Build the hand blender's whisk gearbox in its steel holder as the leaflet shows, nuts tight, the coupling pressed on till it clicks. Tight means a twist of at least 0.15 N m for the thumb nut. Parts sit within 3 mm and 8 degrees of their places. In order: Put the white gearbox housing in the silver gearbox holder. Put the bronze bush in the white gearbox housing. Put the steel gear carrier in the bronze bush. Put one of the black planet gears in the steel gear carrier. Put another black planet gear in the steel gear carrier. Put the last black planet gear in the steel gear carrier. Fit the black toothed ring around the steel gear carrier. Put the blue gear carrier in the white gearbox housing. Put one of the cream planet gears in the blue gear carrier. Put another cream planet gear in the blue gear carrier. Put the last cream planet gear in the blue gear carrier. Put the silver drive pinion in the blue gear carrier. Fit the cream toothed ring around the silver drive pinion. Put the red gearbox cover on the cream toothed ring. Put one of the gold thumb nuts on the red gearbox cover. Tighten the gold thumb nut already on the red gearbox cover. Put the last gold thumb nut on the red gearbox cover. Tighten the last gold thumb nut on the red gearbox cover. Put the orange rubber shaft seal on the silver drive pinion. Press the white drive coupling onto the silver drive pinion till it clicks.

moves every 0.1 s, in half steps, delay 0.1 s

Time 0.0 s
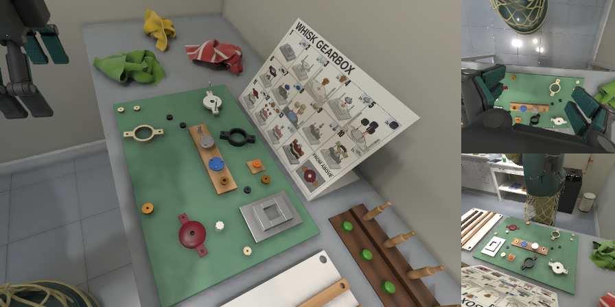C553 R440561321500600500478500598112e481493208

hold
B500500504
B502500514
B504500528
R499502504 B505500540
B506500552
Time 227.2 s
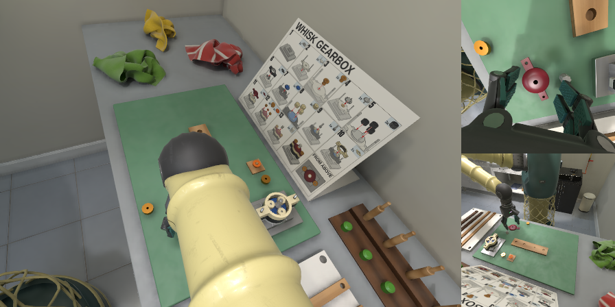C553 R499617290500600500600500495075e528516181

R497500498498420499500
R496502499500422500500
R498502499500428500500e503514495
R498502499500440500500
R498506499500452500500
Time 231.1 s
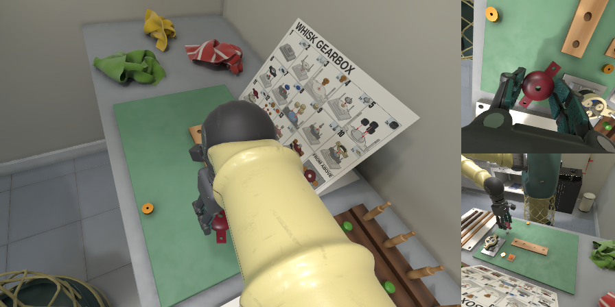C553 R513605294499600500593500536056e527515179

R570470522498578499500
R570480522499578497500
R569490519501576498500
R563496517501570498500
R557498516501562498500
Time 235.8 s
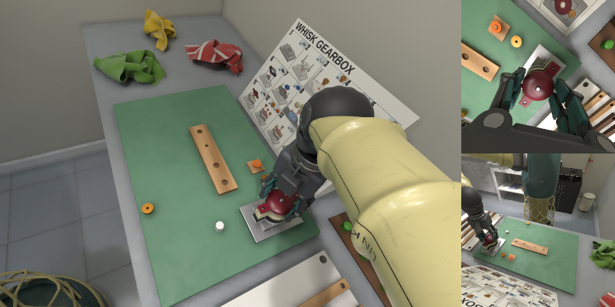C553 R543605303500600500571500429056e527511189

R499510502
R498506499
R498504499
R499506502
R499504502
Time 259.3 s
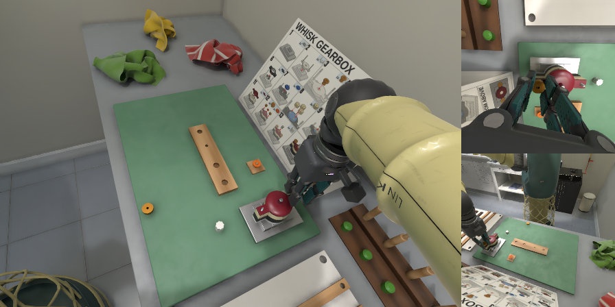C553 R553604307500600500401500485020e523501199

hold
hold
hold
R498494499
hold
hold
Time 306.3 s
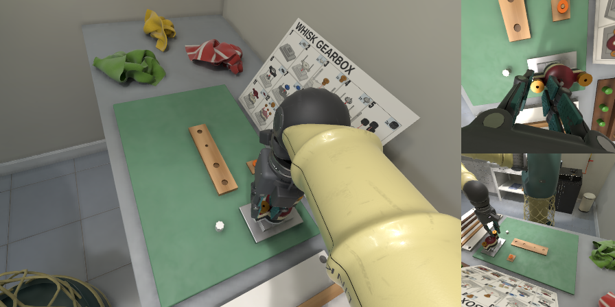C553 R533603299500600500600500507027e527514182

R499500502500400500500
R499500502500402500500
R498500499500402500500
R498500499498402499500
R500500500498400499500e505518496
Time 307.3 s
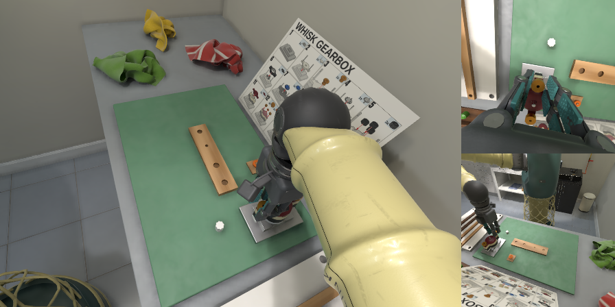C553 R533603299500600500461500592027e529522181

R498500499500400500500
R500500500500406500500
R500500500498416499500e503514499
R499498502499436497500
R499498502500468500500
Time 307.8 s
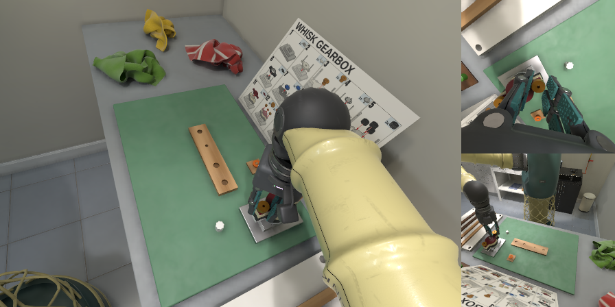C553 R533603299500600499404500530027e530525180

R497500501500490500500
hold
hold
R499498502500502500487
R500498500
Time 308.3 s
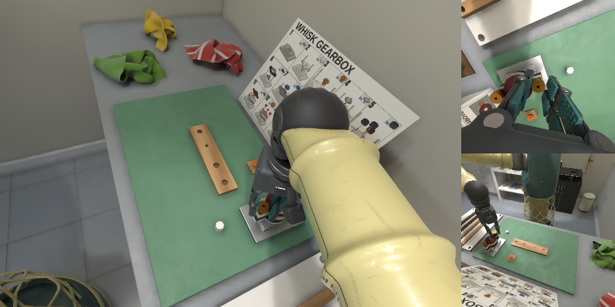C553 R533603299500600500402500521027e530525180

hold
R499500502
R499500502500502500493
R499500502500524500504
R499500502500554500500
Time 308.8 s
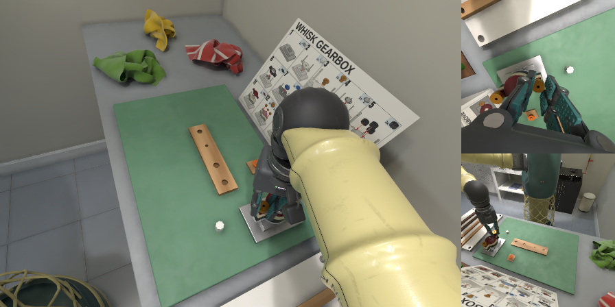C553 R533603299500600500403500524020e530525180

R499500502500578500500
R499500502502592501500
R499498502502598501500
R499498502502600501500
R499498502500598500500e499494502
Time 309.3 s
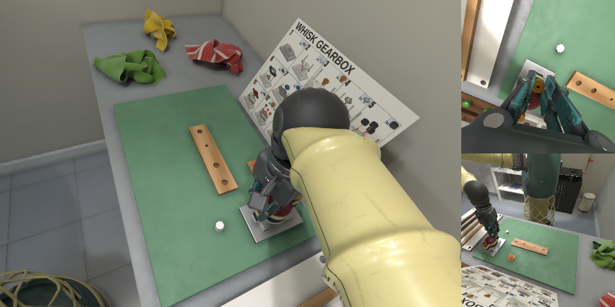C553 R533603299500600500451500587020e529522181

R499498502500598500500
R499498502502600501500
R500498500502600501500
R499498502500598500500
R498498503501598498500e499494502
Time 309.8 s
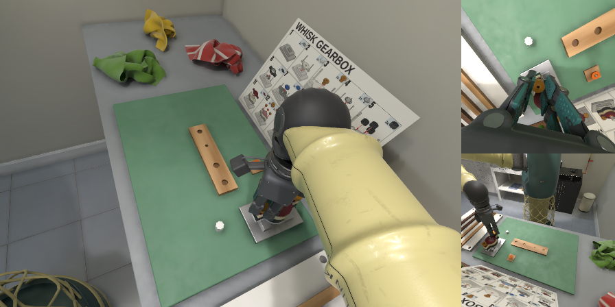C553 R533603299499600500542500591020e528519181

R499498502501600498500
R500498500503598499500
R499498502502598501500
R499498502500598500500
R499498502500600500500
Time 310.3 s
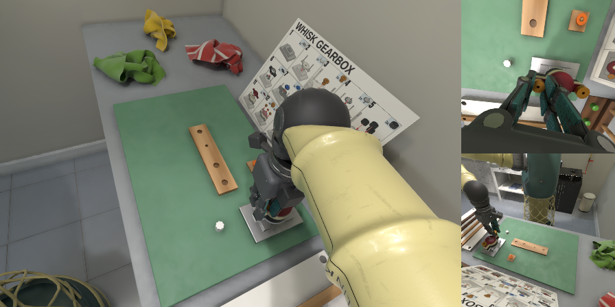C553 R533603299500600500598500518020e528516182

R500498500501600498500
R500498500501600498500
R499498502500600500500
R499498502500600500500e496488502
R499498502501598498500
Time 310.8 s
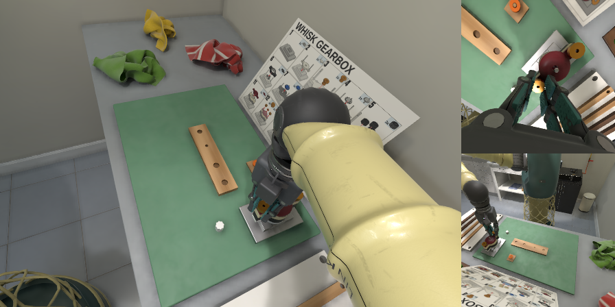C553 R533603299500600499572500430020e526511184

R500498500503598499500
R499498502502602501500
R499498502500604500500
R499498502500604500500
R499498502500604500500e493482507
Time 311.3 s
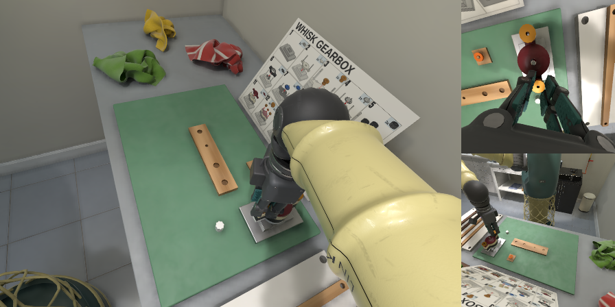C553 R533603299500600500483500402020e525506185

R499498502500602500500
R499498502502604501500
R499498502501594498500
R499498502501578498500
R499498502500548500500
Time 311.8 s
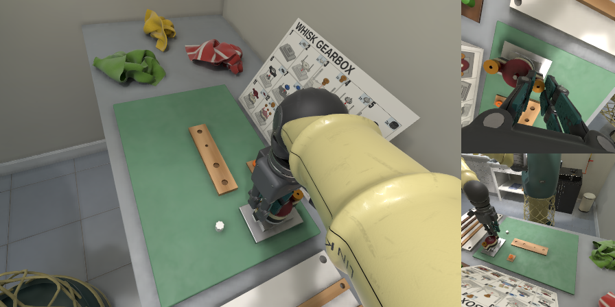C553 R533604299500600500410500456020e522500188

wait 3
R499498502
hold
hold
R499498502500500500510
R499498502500500500507
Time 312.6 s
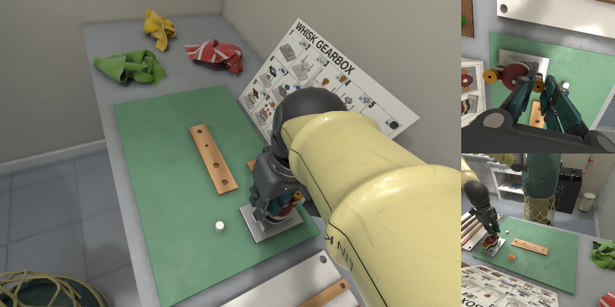C553 R533603299500600499405500469020e521498189

hold
hold
hold
R500500500
R500500500500490500500
R498500499500462500500
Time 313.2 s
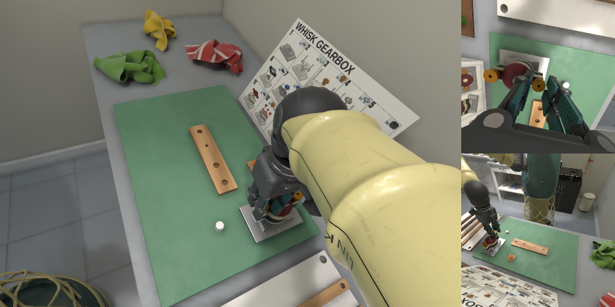C553 R533603299500600499405500469027e521498189

R498500499500432500500
R500500500500410500500e513530484
R500500500500400500500
R500500500500396500500
R497500501500396500500
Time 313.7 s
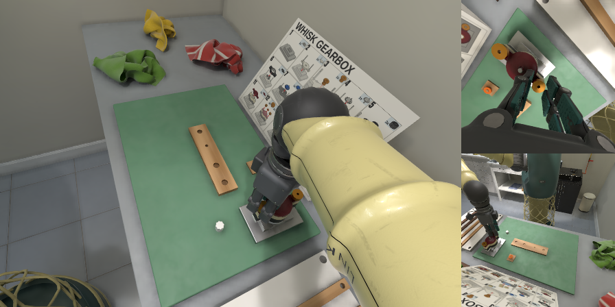C553 R533603299500600500444500417027e523503186

R497500501500396500500
R498500499500398500500
R500500500500398500500
R499500502500400500500
R499498502501402498500e508524491
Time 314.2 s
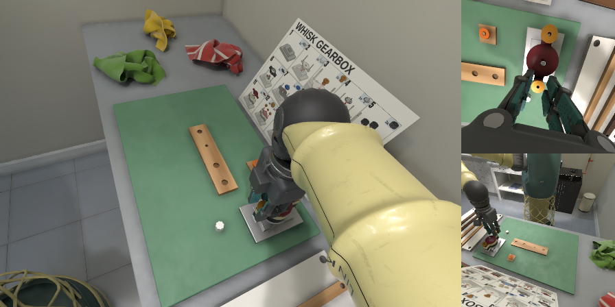C553 R533603299500600500539500408027e525509184

R498500499501402498500
R498500499500400500500
R499500502500400500500
R499498502498402499500
R498500499498402499500
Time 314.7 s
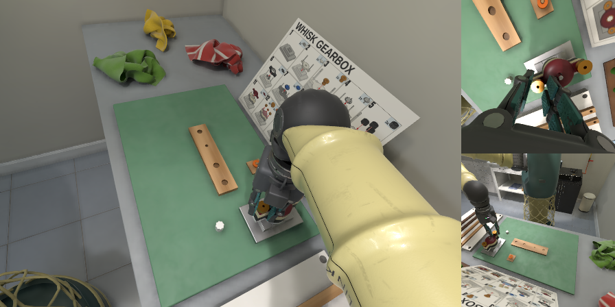C553 R533603299500600501598500479027e527514182

R497500501500402500500
R499500502500402500500e505520496
R500498500500402500500
R500500500500400500500
R499500502500400500500
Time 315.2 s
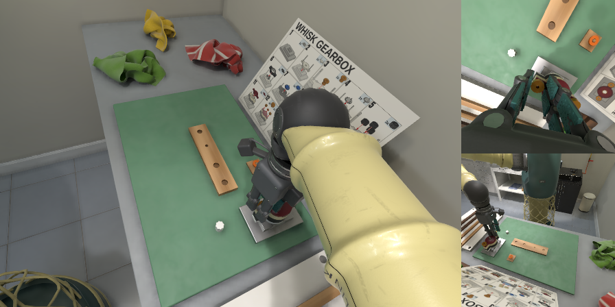C553 R533603299500600500574500567027e528518181

R498498503498400499500
R500498500498402499500
R498500499500402500500
R498500499500402500500e503516495
R498500499500402500500
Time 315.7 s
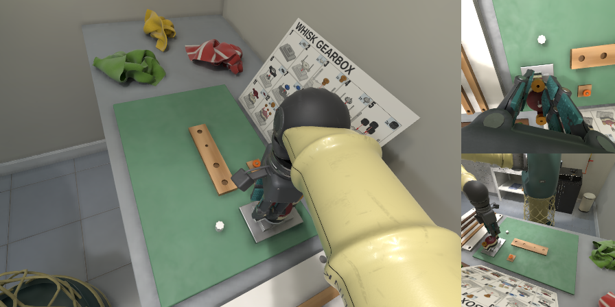C553 R533603299500600500488500599027e529521181

R499500502500400500500
R498498503500400500500
R500500500498404499500
R501500498498418499500
R500498500500438500500e502510497
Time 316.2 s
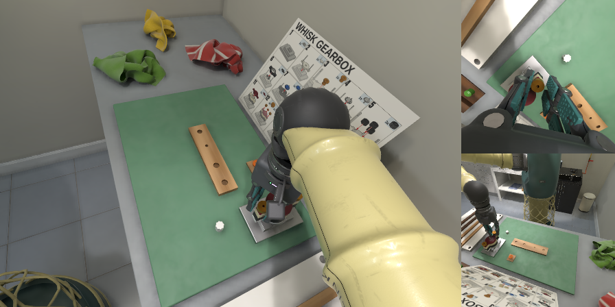C553 R533603299500600500412500548027e530524181

R497498501500466500500
hold
hold
R499500502500502500487
hold
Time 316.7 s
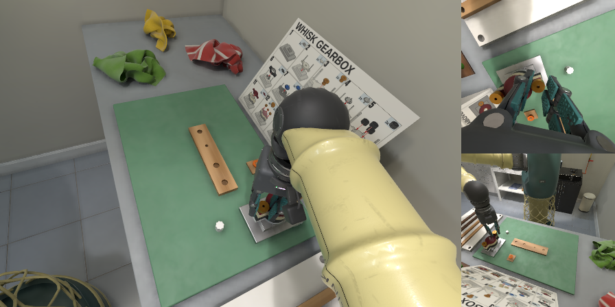C553 R533603299500600499402500521027e530525180

hold
hold
hold
R499500502501524498493
R499500502501556498500
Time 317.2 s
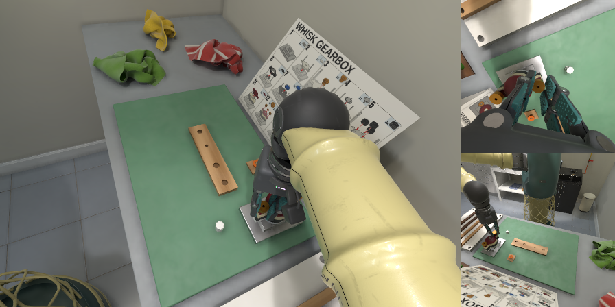C553 R533603299500600499403500524021e530525180

R499500502502578501500
R499500502502592501500
R499500502500596500500e499496502
R499500502500598500500
R499498502500600500500
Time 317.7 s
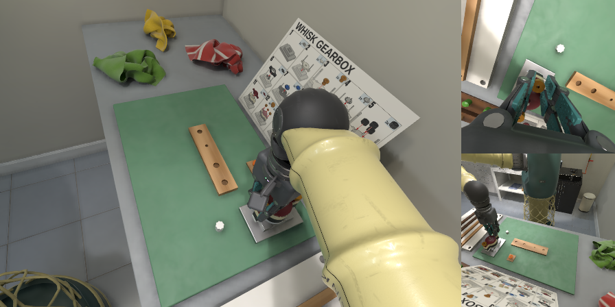C553 R533603299500600500451500587021e529523181

R499498502500600500500
R499498502500600500500
R499498502502598501500
R500498500502598501500e498494499
R499498502500600500500
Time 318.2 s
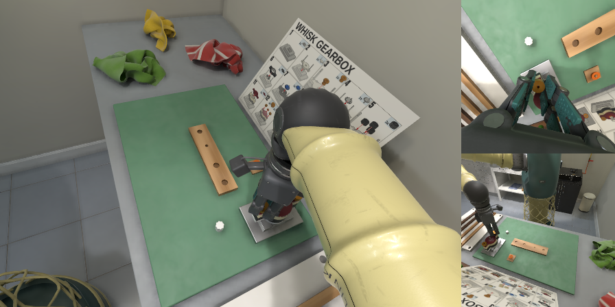C553 R533604299500600500542500591020e528519181

R499498502500600500500
R499498502501598498500
R500498500501598498500
R500498500500598500500e497492501
R499498502500600500500
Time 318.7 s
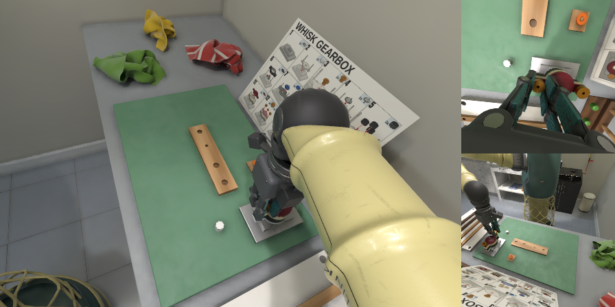C553 R533604299500600500598500518020e528516182

R499498502501600498500
R499498502501598498500
R500498500500600500500
R500498500500598500500
R499498502501598498500e496488502
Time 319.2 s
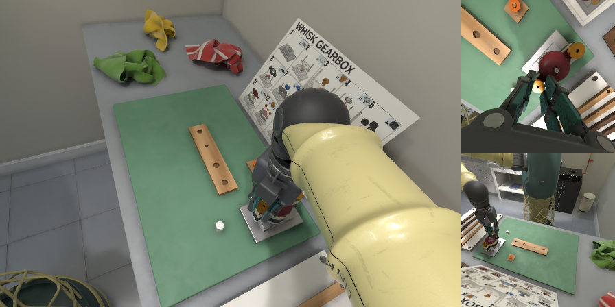C553 R533604299500600500572500430020e526512183

R499498502501600498500
R500498500502600501500
R499498502502604501500
R499498502500604500500
R498498503500604500500
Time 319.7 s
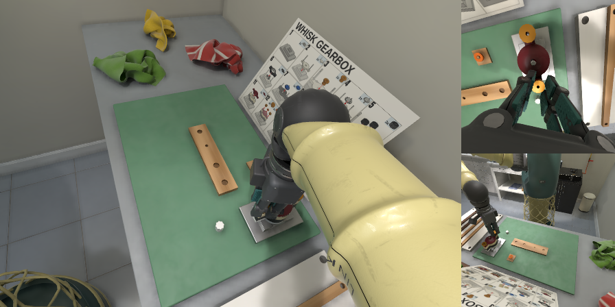C553 R533604299500600500483500402020e525507185

R498498503500604500500
R499498502500602500500e493480507
R499498502503594499500
R499498502503578499500
R499498502500548500500
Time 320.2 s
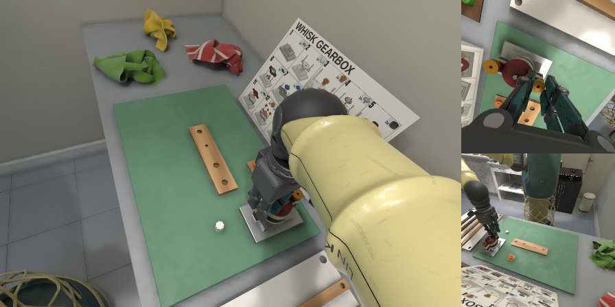C553 R533604299500600500410500456020e522501187

R499498502500518500500
R499498502
hold
hold
R500498500500500500510
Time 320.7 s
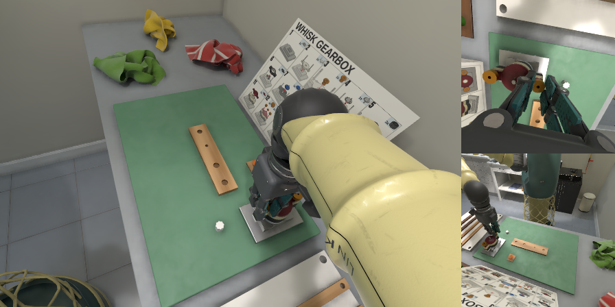C553 R533604299500600500405500470020e522499188

R500498500500500500506
hold
hold
hold
hold
R499500502500488500500
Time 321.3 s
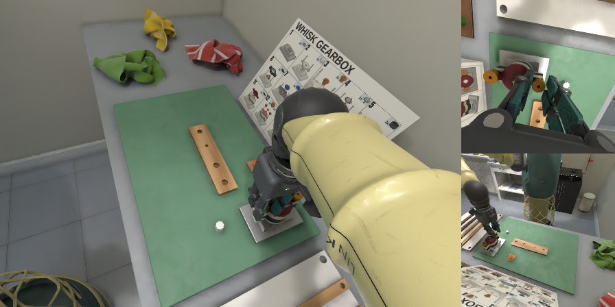C553 R533603299500600500405500470026e522499188

R499500502500460500500
R498500499500432500500
R498500499500410500500
R500500500501400498500
R500500500501398498500e510528488
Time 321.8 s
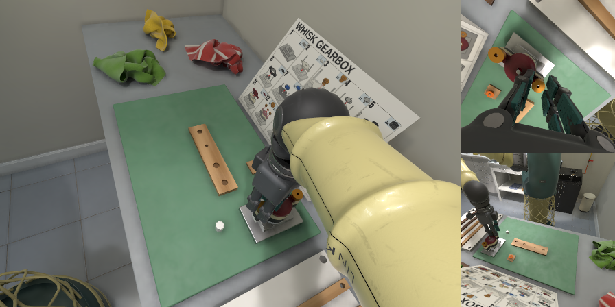C553 R533604299500600500437500423026e523502187

R497500501500396500500
R499500502498396499500
R500500500498396499500
R497498501500398500500
R498498499500400500500e508526491
